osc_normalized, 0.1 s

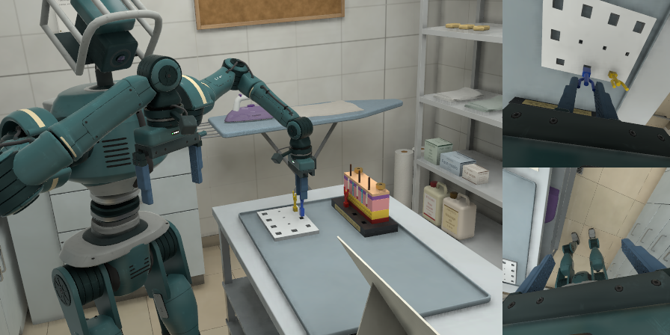R 396 -128 1229, 0 0 -100, 0 -100 0, 110. L 217 513 951, 0 -1 -100, -83 56 0, 28. Base. Camera 1110 -698 1573, -63 70 -33, 75 65 -6

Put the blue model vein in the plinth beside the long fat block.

[0.000, 0.000, 0.000, 0.000, 0.000, 0.000, -1.00, 0.027, 0.013, 0.071, 0.001, -0.002, 0.156, 0.64, 0.000, 0.000, 0.000]
